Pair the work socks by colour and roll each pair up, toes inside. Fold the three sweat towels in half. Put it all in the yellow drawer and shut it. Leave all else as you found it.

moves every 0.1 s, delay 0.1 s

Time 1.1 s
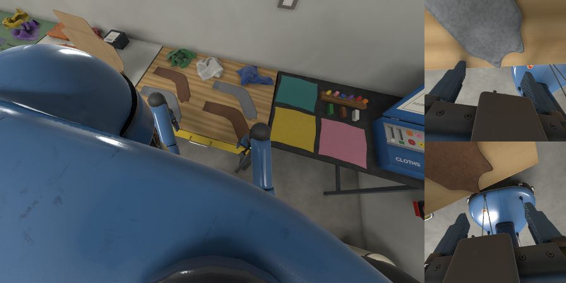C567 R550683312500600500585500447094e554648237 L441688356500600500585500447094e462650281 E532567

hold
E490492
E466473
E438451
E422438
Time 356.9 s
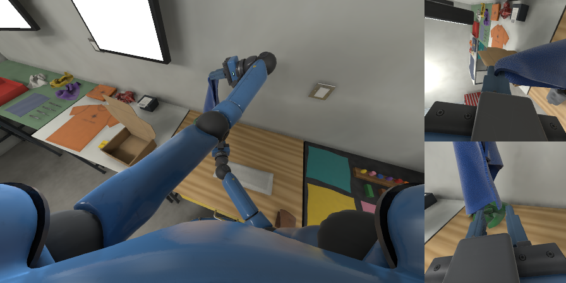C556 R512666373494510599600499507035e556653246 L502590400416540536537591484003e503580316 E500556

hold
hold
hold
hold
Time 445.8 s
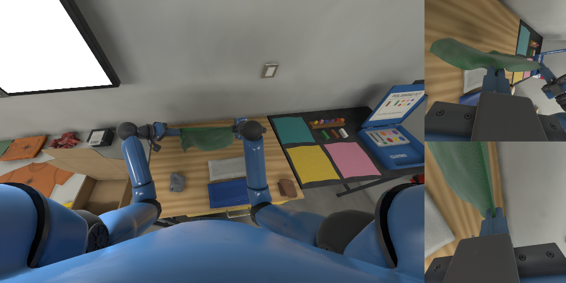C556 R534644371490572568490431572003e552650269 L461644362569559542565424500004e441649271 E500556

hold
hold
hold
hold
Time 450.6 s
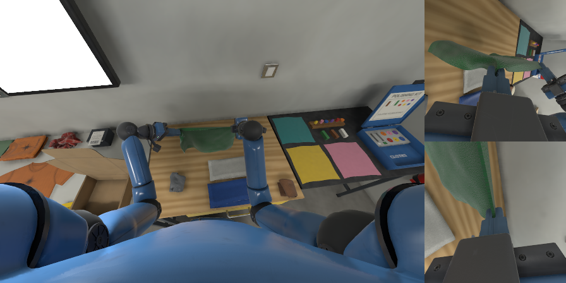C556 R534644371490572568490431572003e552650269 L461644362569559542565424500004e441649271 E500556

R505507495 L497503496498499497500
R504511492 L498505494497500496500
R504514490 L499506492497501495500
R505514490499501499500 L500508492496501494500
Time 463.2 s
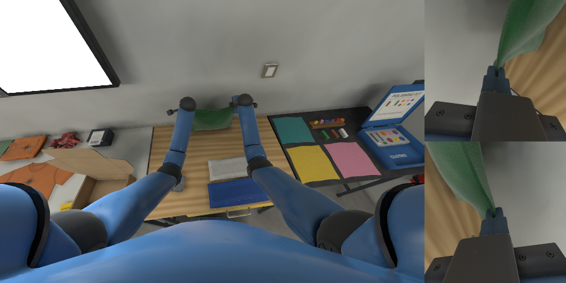C556 R537656421492573568491432573003e550631304 L461655411475574563512566426004e460635300 E500556

R503512481 L503512481
R503513479 L503512479
R503514479 L503513479
R503514480 L503515480
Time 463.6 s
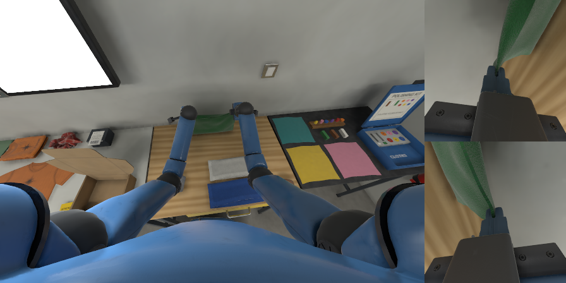C556 R538662413492573568491432573003e551637296 L462660403475574563512567426004e460640292 E500556

R503515479 L502516479
R503516479 L502516479
R503517479 L503516479
R503517479 L503516479
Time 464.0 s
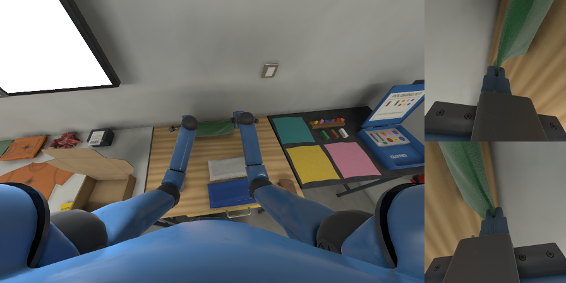C556 R539669404492573568491432573003e552643287 L463667394475574563512567426004e459645282 E500556

R503516479 L502517479
R503517480 L502518479
R503517481 L503517480
R502517481 L503517481
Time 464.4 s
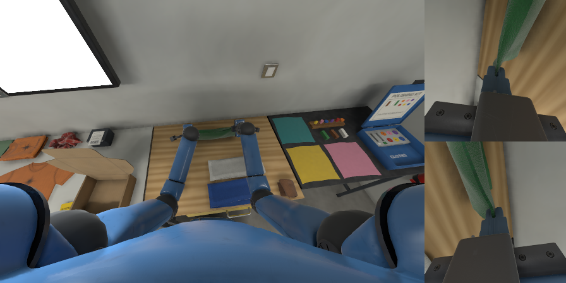C556 R540676395492573568491432573003e553647277 L464675385475574563512567426004e457649273 E500556

R502514485 L502514485
R501510490 L501509490
R501504495
L500501499
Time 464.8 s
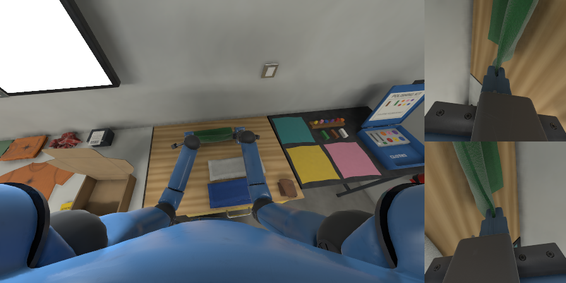C556 R541682389492573568491432573003e554650270 L465681378475574563512567426004e456651267 E500556

hold
L500500500
hold
hold
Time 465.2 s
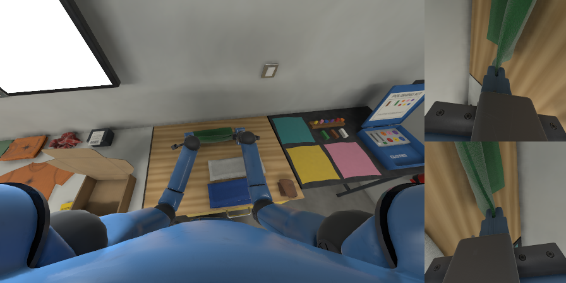C556 R541683388492573568491432573003e554650269 L465682378475574563512566426004e456651266 E500556

hold
hold
hold
R500500500
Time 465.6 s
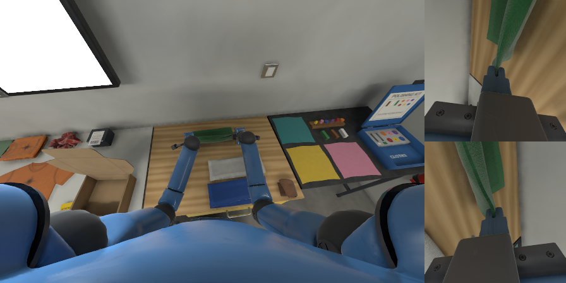C556 R541683388492573568491432573003e554650270 L465682378475574563512566426004e456651266 E500556

hold
hold
hold
hold
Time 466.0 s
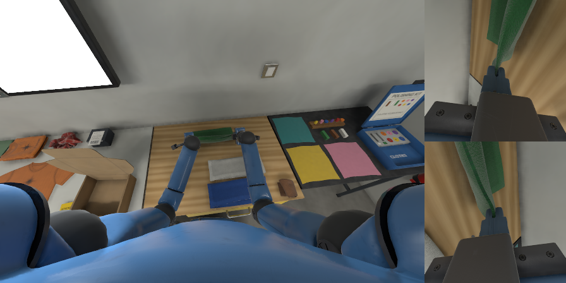C556 R541683388492573568491432573003e554650270 L465681378475574563512566426004e456651266 E500556

hold
R500494499 L500494499
R500488498 L500488498
R500482497499500500500 L501482497
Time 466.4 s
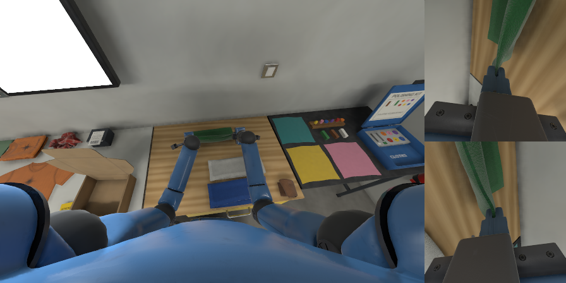C556 R541680388492573568491432573003e554650269 L465679377475574563512566426004e456651266 E500556

R501477496 L501478496
R501476495499500500500 L501477495
R501477494 L501477494
R501477493499500500500 L501477493
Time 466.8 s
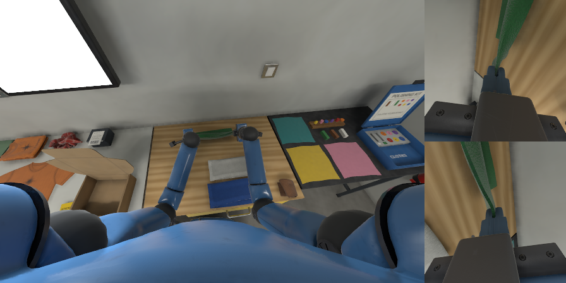C556 R541671386492574567491433573003e554650270 L466670376475574563512566426004e456651267 E500556

R501478493 L501478493
R501478492 L501478492
R501478490 L501478491
R501479489 L501479490
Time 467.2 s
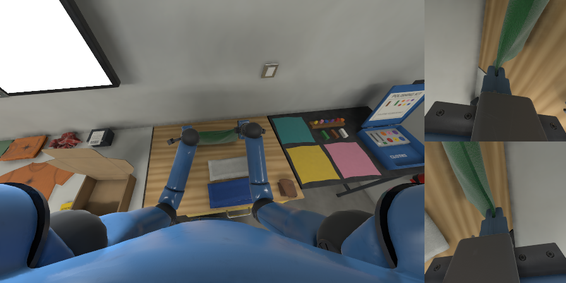C556 R542661383492574566491433574003e554650271 L466661372475574563512567426004e456650267 E500556

R501481489 L502480489
R501482488 L502482488
R502482488 L501483488
R502484489 L501484489500500500500
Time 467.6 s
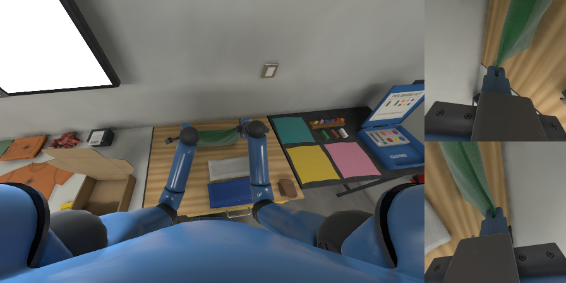C556 R542653377492574566491433574003e554650270 L467652367475574563512566426004e457650267 E500556

R501486490 L501486489
R501487490 L501487489
R502488489 L501488490
R502489489 L502489490
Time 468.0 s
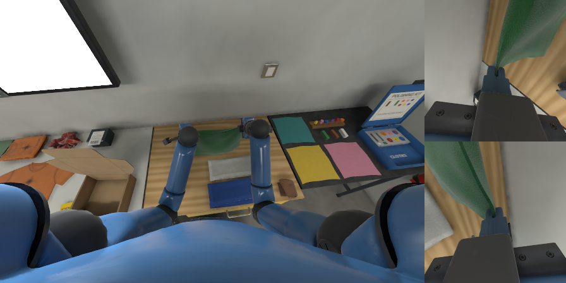C556 R543647373492574566491433574003e554650270 L467646362475574563512567426004e458650267 E500556

R501490489 L502490489
R501493492 L501492491
R501496494 L500496494
L500498498
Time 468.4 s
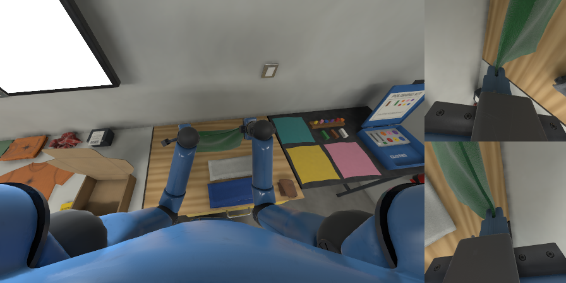C556 R543643369492574566491433574003e554650269 L468642358475574563512567426004e458651266 E500556

hold
R500500500
hold
hold
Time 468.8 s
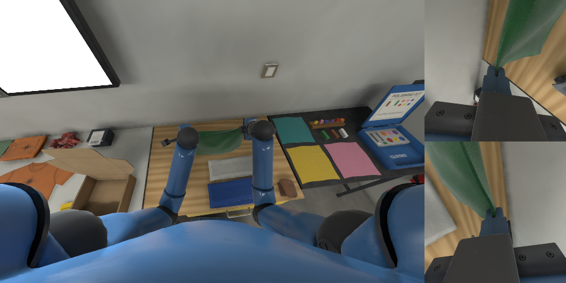C556 R543643368492574566491433574003e554650268 L468642358475574563512566426004e458651266 E500556

hold
hold
hold
hold
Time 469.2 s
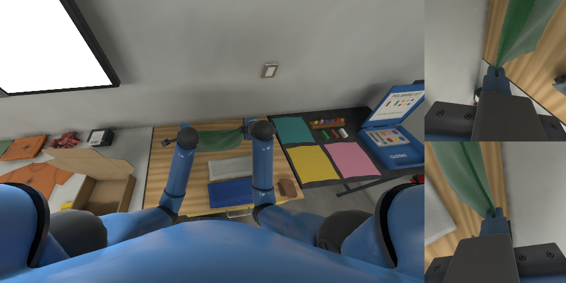C556 R543643368492574566491433574003e554650268 L468642358475574563512567426004e458651266 E500556

hold
hold
hold
hold
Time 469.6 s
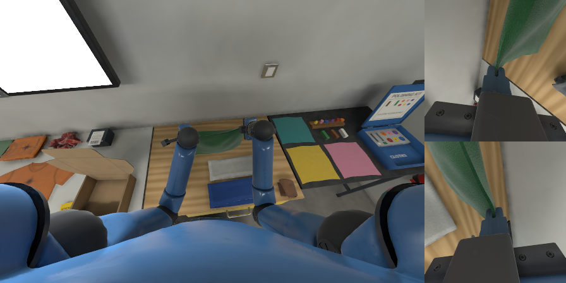C556 R543643368492574566491433574003e554650268 L468642358475574563512567426004e458651266 E500556

hold
hold
hold
hold
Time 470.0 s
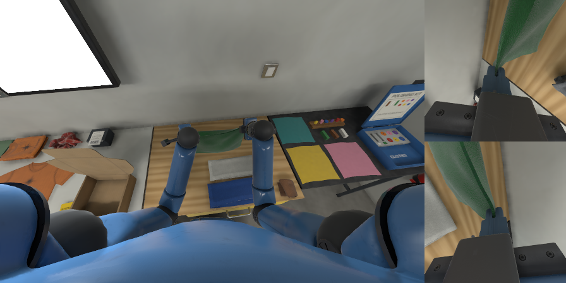C556 R543643368492574566491433574003e554650268 L468642358475574563512567426004e458651266 E500556

hold
hold
hold
hold
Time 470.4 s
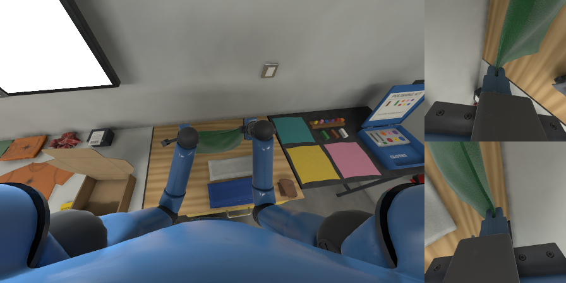C556 R543643368492574566491433574003e554650268 L468642358475574563512567426004e458651266 E500556

hold
hold
hold
hold
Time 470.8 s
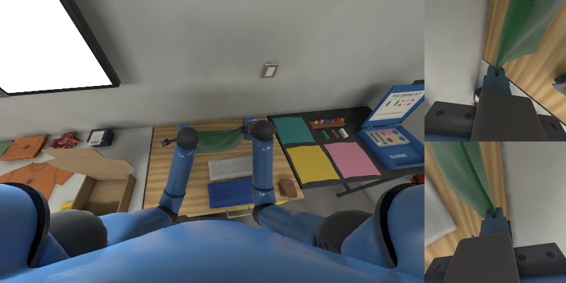C556 R543643368492574566491433574003e554650268 L468642358475574563512567426004e458651266 E500556

hold
hold
hold
hold
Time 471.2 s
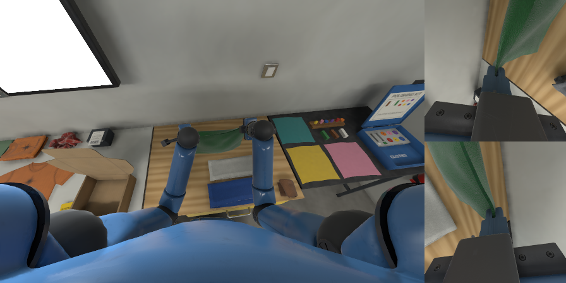C556 R543643368492574566491433574003e554650268 L468642358475574563512567426004e458651266 E500556

hold
hold
hold
hold
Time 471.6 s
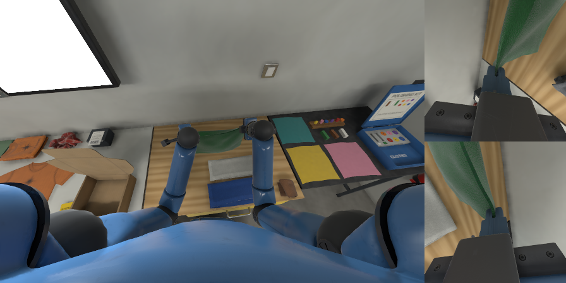C556 R543643368492574566491433574003e554650268 L468642358475574563512567426004e458651266 E500556

hold
hold
hold
hold
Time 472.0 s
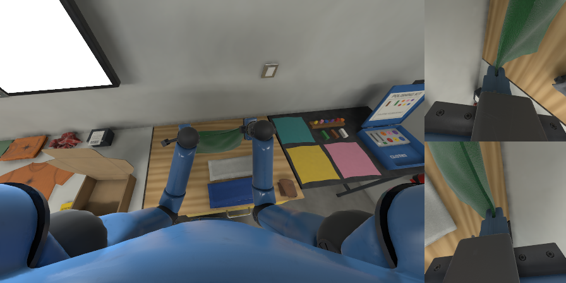C556 R543643368492574566491433574003e554650268 L468642358475574563512567426004e458651266 E500556

hold
hold
hold
R499499505 L499499505
R498500512 L498500512
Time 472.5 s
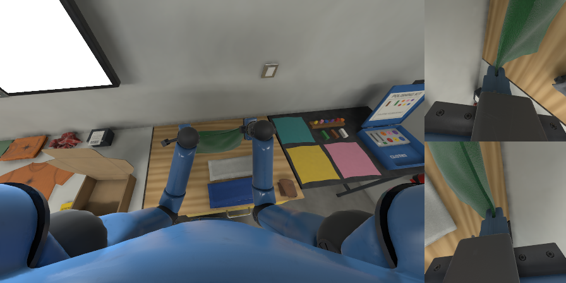C556 R543643368492574566491433574003e554650268 L468642358475574563512567426004e458651266 E500556

R497501519 L497500519
R497501524 L497501523501501499500
R497501525 L497501524
R497501523 L497501523
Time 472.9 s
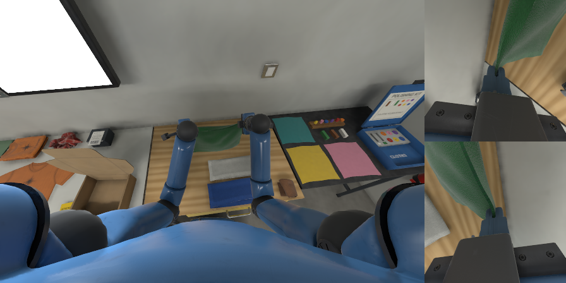C556 R542643377492575566491433574003e554648274 L467642367476574563512567427004e459649271 E500556

R497501521 L497501522500501500500
R497501521 L497501522
R497502522 L497502522
R497504523 L497503523
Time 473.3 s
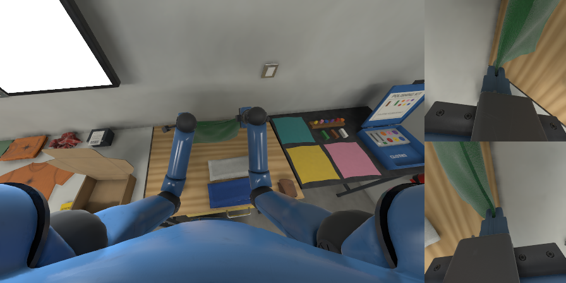C556 R541644389492575566491433574003e553645284 L465643379477574563512567426004e460646280 E500556

R497505522 L497505522
R497505519 L497506519
R498506512 L499506512
R500507506 L500507505
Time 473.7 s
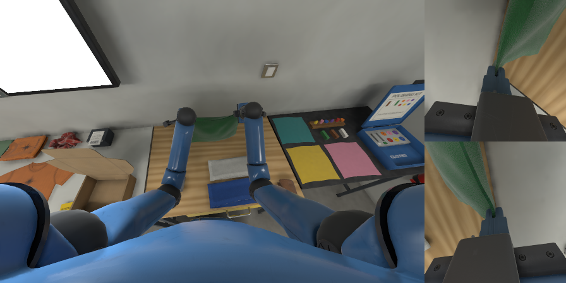C556 R540647396492575566491433574003e552642288 L464646386477574563512566426004e460644283 E500556

R501510500 L500509500
R501512496 L500512496
R501513494 L501513494
R501513493 L501514493
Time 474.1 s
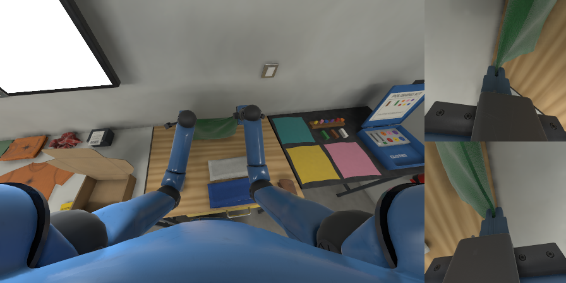C556 R540652396491574566491433574003e552643286 L464651386477574563512567426004e459645281 E500556

R501514490 L501514491
R501513488499500499500 L501513488
R502513485 L502512484499500500500
R502512481499500500500 L503512481
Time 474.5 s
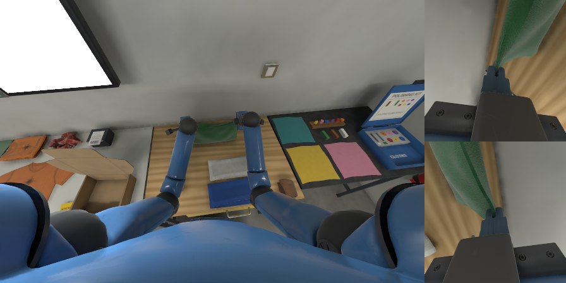C556 R540658392492575566490434574003e553646281 L465657382477574563512567426004e458647276 E500556

R503513479498500500500 L502513480499500500500
R503514479 L502514479498500499500
R503515479498500500500 L503515479497500499500
R503516478497500500500 L503516479497500500500
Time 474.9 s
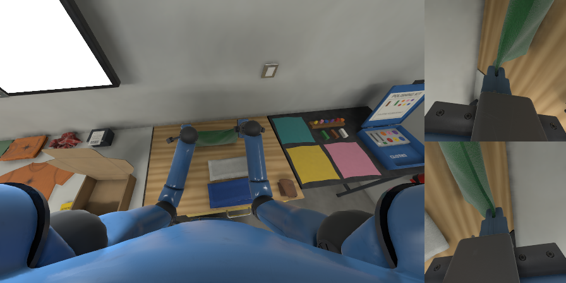C556 R541664383492576564490435576003e554649273 L466663373477576561512565425004e456650269 E500556

R503517478497500499500 L503517478497500500500
R503516479497500499500 L503516478
R503516479497500500500 L502516479497500500500
R503516480496500500500 L502516480496500499500
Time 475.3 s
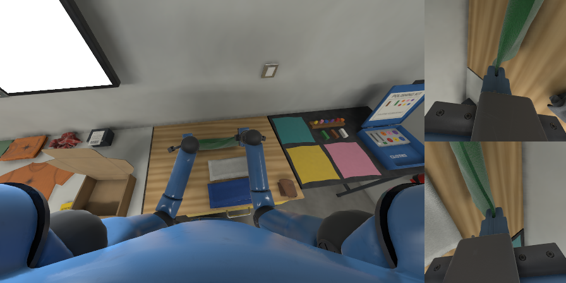C556 R543671374493579561490439578003e555651264 L467670363477578558513562422004e454652260 E500556

R503517481496500499500 L503517480496501499500
R503517481496500499500 L503517481496500500500
R502517482496500499500 L502517483496500500500
R502517484496500500500 L501517484496500499500
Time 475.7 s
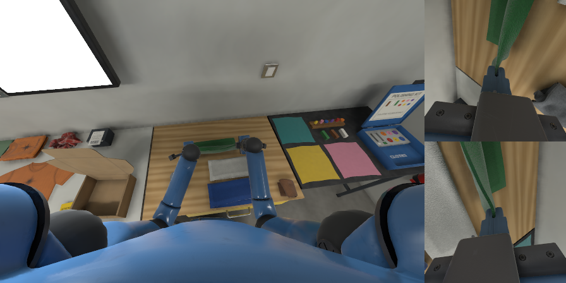C556 R544679365493582556489443582003e556653256 L468678355478581554513557419004e452653253 E500556

R502516487495500500500 L502517486496500499500
R502516488495500499500 L502516488495500499500
R501513491496500499500 L501512491495500499500
R501509494497500499500 L500509494
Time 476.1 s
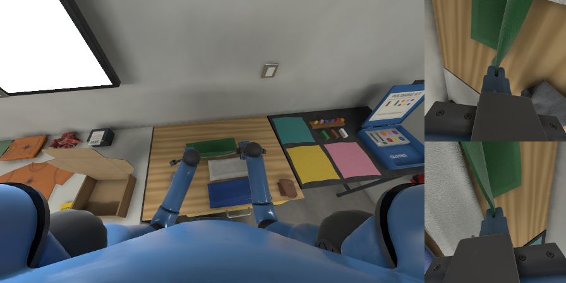C556 R545686359494586551489449585003e556653252 L469685349479585548514551415004e451653250 E500556

R500505497 L500505497
R500501499 L501501499499500500500
hold
hold
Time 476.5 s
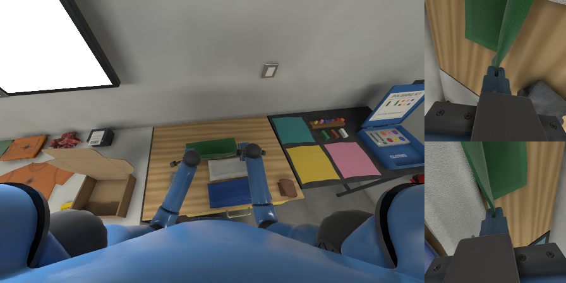C556 R545688358494587549489450586003e556653251 L469687348480586547514550414004e450653249 E500556

hold
hold
hold
hold
